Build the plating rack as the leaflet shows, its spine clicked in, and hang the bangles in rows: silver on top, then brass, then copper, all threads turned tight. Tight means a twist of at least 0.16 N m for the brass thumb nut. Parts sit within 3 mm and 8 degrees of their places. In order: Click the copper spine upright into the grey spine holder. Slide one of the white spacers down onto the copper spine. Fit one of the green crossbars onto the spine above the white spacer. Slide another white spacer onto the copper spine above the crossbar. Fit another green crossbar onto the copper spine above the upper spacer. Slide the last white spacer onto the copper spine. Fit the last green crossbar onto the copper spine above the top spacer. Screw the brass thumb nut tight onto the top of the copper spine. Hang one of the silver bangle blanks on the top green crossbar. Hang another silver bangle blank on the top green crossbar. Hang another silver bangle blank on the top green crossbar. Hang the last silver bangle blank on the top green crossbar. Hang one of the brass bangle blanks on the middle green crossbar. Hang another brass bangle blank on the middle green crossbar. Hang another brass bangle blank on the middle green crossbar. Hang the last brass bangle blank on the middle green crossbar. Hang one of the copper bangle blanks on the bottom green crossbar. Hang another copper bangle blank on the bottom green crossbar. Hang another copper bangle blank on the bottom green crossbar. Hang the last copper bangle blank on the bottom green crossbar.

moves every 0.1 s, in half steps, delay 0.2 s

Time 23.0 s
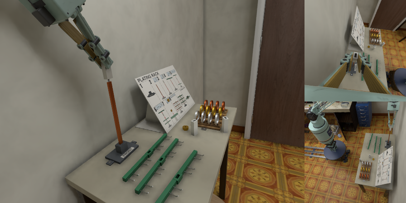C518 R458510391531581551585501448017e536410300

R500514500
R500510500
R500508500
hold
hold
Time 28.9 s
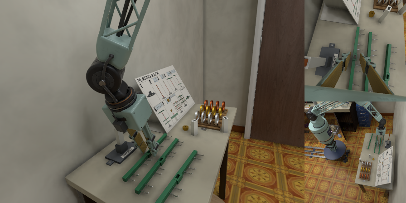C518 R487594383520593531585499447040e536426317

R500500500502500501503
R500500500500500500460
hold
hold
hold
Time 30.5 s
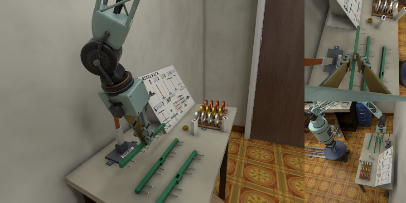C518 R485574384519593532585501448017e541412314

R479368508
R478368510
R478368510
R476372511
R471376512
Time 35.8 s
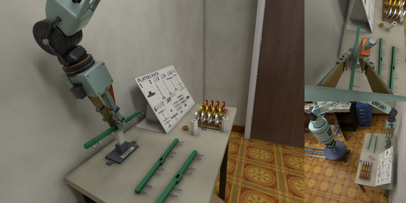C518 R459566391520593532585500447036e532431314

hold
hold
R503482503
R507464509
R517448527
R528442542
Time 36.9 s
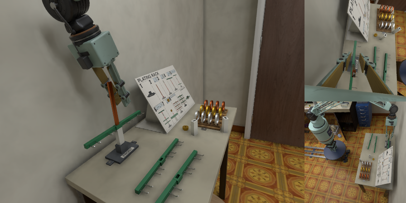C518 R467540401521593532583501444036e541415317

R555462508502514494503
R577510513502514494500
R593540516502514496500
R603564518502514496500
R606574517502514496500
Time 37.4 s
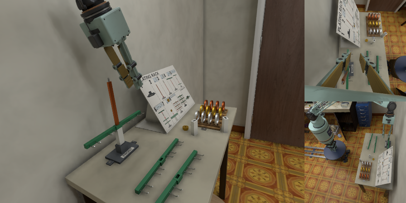C518 R484534404526591531576501435039e549404319

R608578518502512496500
R610578519502512496500
R610578519502514496503
R606578517502514496500
R600572516501512498500
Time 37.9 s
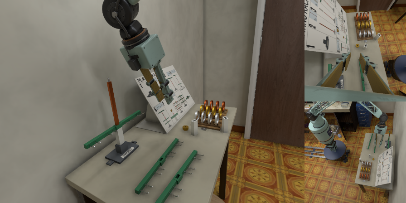C518 R513555409532590530567501426039e557403327

R590566514501510498500
R575554513499508497500
R557542509499508497500
R539526506501506498500
R523516503
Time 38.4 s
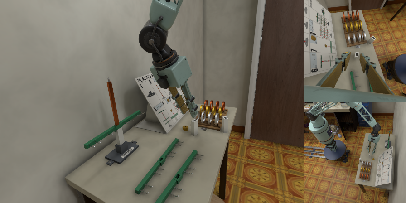C518 R536572413536589527560500420042e562407337

R508506501
hold
R500500500
hold
R500502500
R500512500
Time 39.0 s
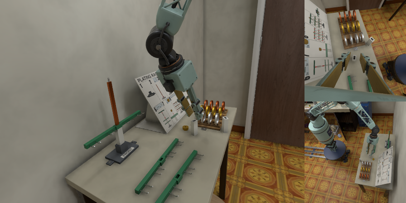C518 R538573413536589527559500420042e563408338

R499524502500498500500
R500534504
R501536503500498500500
R500538500
R500532500
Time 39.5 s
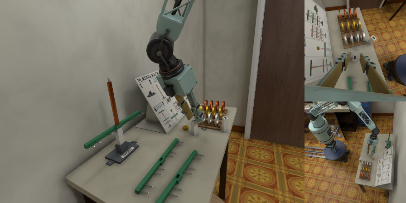C518 R538580414536589527560500420042e561412340

R500526500
R500518500
R500508500
hold
hold
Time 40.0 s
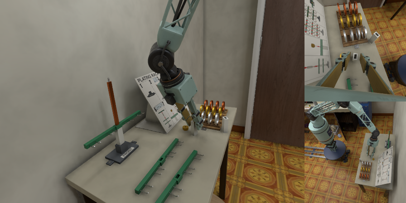C518 R538586414536589527560500420042e559417341

R500500500500500500460
R500500500500500500460
R500500500500500500460
R500500500500500500460
hold
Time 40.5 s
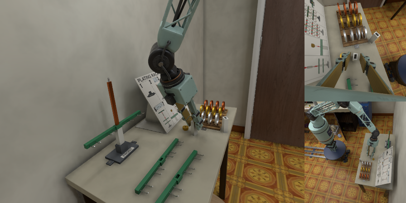C518 R538586414536589527560500420029e559417341

hold
hold
hold
R498480499
R494456498500498500500
R481428494500496500500
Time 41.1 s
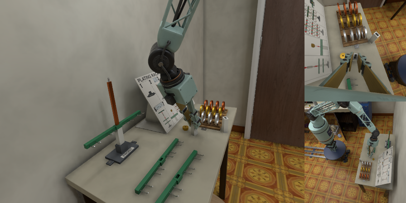C518 R538585414536589527560500420017e560416341

R463414491500496500500
R442400484499494497500
R425396481499490497500
R416394477499488497500
R412392477500488500500
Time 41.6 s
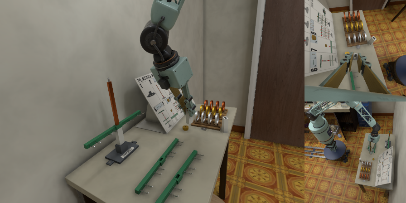C518 R528564411534589529565501424017e561402331

R412394477500488500500
R414394478500488500500
R414394478501488498500
R413392476501486498500
R412396477501486498500
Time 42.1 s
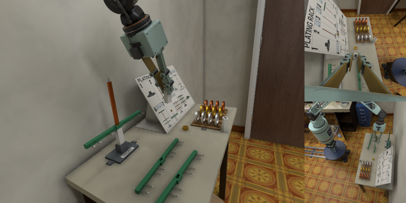C518 R505535405531589533573500432017e558393318

R410400477500488500500
R404414476500488500500
R397432476502488501500
R392462473503488499500
R396482473503488499500
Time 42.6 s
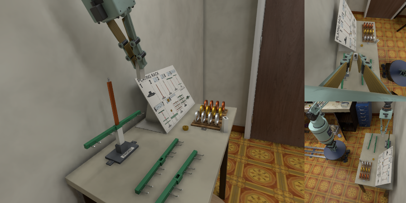C518 R481508399527590536580500441017e552393309

R417498480503490499500
R446504488504494502500
R474508495503496503500
hold
hold
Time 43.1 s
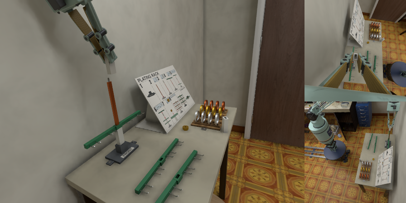C518 R460505393525589539585499447017e541405306

hold
hold
hold
hold
hold
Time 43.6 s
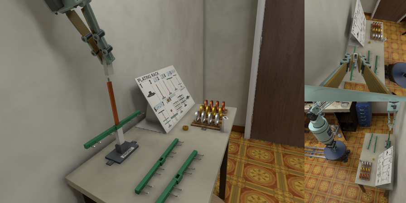C518 R460505393524589539585500447017e542404306

hold
R494508493
R489514489498500499500
R491522490
R497524497
R500522500
R500516500
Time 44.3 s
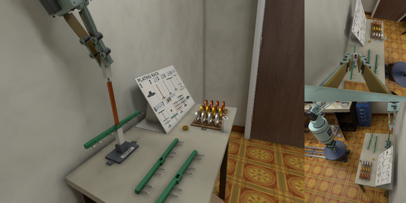C518 R459509391524589538585499447017e540407306

R500512500
R500510500
hold
R500502500
hold
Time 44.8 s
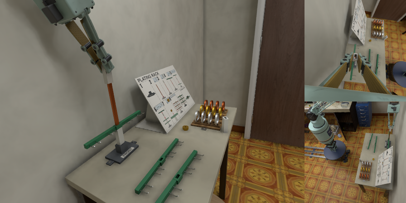C518 R459513391524589538585499447017e539408306

hold
R500516500
R500534500
R500560500
R500574500
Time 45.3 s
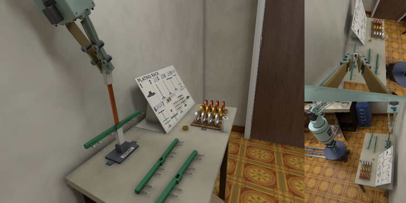C518 R459516391524589538585499447017e539409306

R499586502
R500588500
R500590500
R500588500
R500576500
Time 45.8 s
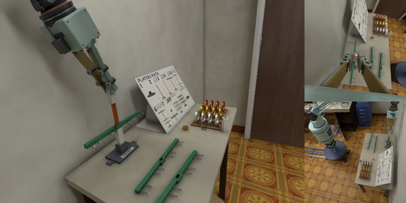C518 R459536391525589538585499447017e535419308

R500562500
R500542500
R500528500
R500512500
hold
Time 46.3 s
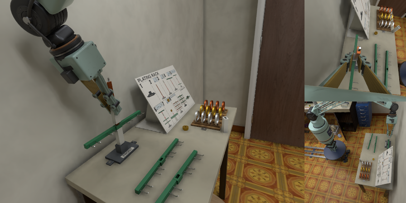C518 R459553391525589538585499447017e532426310

hold
R500502500500500500518
hold
hold
hold
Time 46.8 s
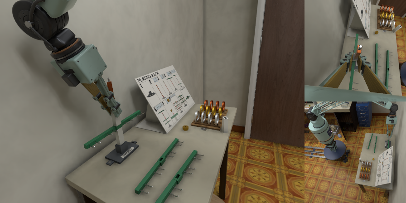C518 R459553391524589538585499447021e532426310

hold
hold
R500500500
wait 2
R492490488
R485476474
R483458458
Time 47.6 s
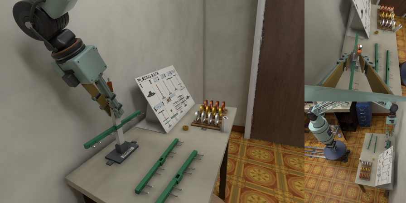C518 R459553391524589538585499447035e532426309

R492452449
R519450445
R550458450497500501503
R571490461495500502500
R578530470493500501500
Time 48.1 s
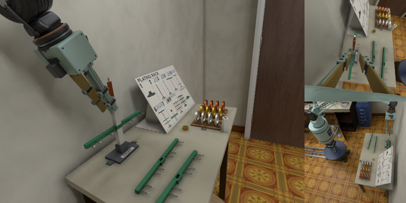C518 R461541378523589539585501448035e535410301

R579572484491502501500
R578596490
R577608494493502501500
R573608492493502501503
R568594494
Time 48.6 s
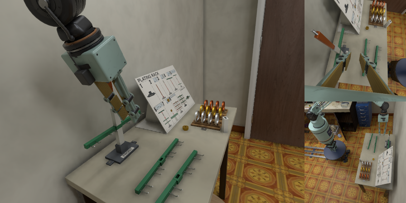C518 R481560373521591536585501448038e541403303

R560586493495500502500
R549570493495500502500
R539554495
R523536497
R516522498
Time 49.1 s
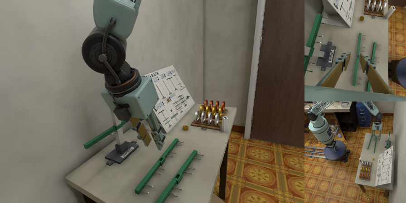C518 R495580372520592533585500448041e541409309

hold
hold
R502500501
hold
hold
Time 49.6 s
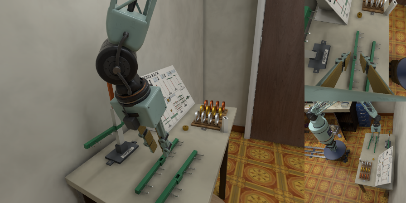C518 R498584371520592532585500447041e541410310

hold
R500514500
R500528500
R501540498
R501538498499500502500
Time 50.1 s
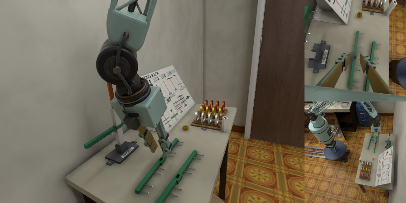C518 R498587371520593532585500447041e540412311

R500532500
R502522501
R500510500
hold
hold
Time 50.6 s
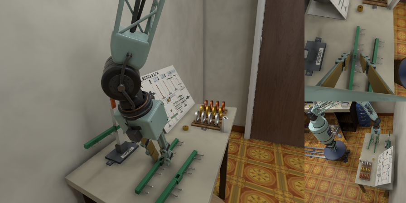C518 R498594371520593532585500447041e538417312

R500500500500500500490
R500500500500500500490
R500500500500500500460
hold
hold
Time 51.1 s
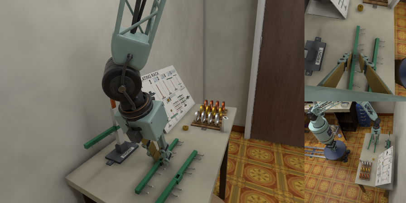C518 R498594371520593532585500447031e538417312

hold
hold
hold
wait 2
R497478501
R497454503
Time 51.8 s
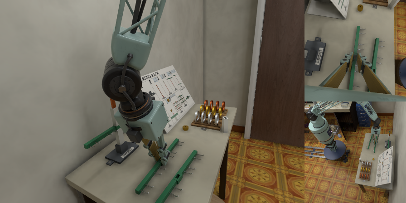C518 R498594371520593532585500447017e538417312

R491424507
R482404512
R471386518
R462376523
R459374526
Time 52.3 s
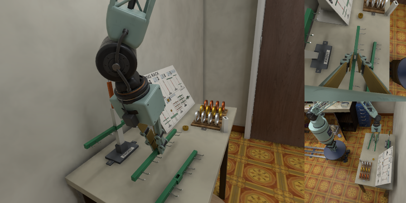C518 R495577373519593532585501448017e544404309

R458372528
R457372529
R455372529
R455370529
R454374530
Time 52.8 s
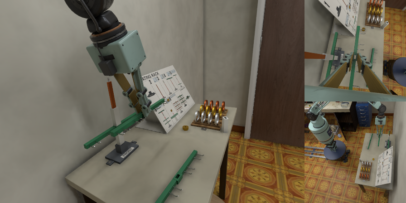C518 R484543380519593531585500447017e551392306

R448390534
R443412537
R440454538
R448490534
R468506523
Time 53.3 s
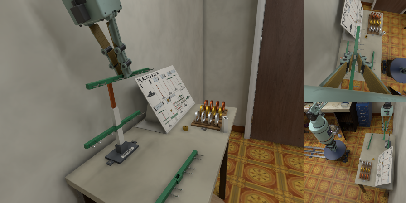C518 R471514389520593530585499447017e549395308

R488504508
hold
hold
hold
hold
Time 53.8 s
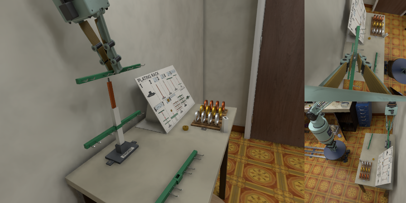C518 R465514392520593532585500447017e546400309

hold
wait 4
R488502497
R476504496
R469510496
R471512496
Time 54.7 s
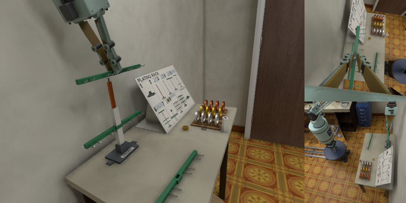C518 R464514392519593531585500447017e545402309

R481516498
R492520499
R497520501502498501500
R500514500
R500512500
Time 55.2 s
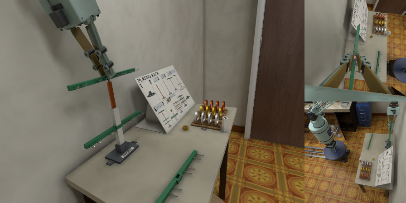C518 R459519391520593532585500447017e541408309

R500510500
R500506500
hold
hold
R500516500
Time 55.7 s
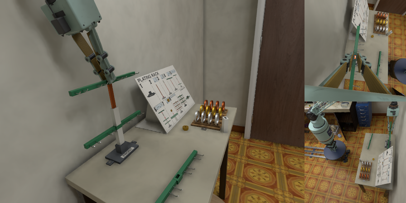C518 R459521391520593532585500448017e541409309

R500536500
R500562500
R500576500
R499578502
R500568500
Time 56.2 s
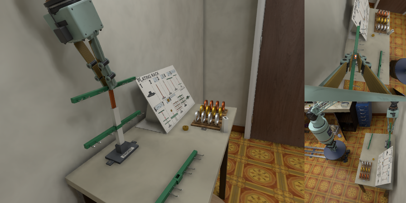C518 R459531391520593532585500448017e538414310

R500548500
R500528500
R500510500
hold
hold
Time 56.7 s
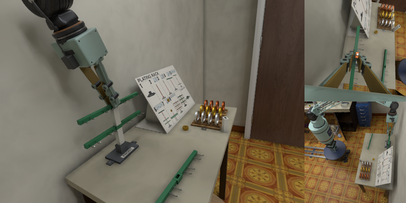C518 R459544391520592532585500448017e536419311

R500502500500500500518
hold
hold
hold
hold
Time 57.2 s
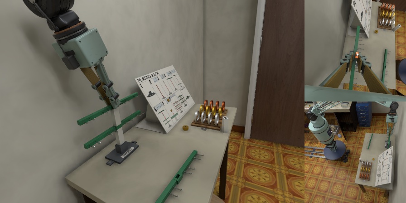C518 R459545391520593532585500448034e536419312

hold
hold
hold
R502482505
R508464512
R520448530
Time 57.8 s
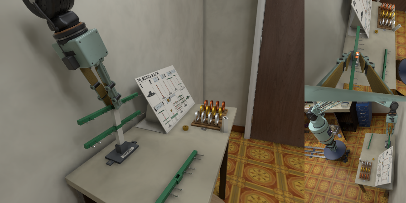C518 R459544392520593532585500448036e537418312

R534442547
R554434547499496502500
R572438535497494501500
R596474524498490499500
R612526517498488499500
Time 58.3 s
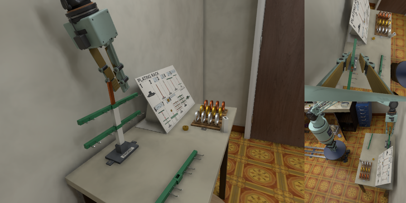C518 R470528401518593532587501450036e547404315

R624554514498488499500
R627556513496488500497
R626558515496488500500
R626558515496488498500
R626556515496490498500
